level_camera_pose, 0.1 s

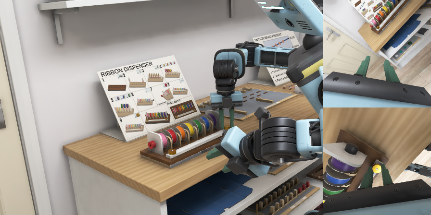R 203 468 1328, 0 100 0, 100 0 -5, 23. L 104 376 816, -46 50 74, 71 71 -4, 40. Base. Camera 523, -2 28 96, 100 8 0
R551617582500600500600500495023 L526594454454550574571571496040 B500500500

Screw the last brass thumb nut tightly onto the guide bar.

R550617582500600500600500498038
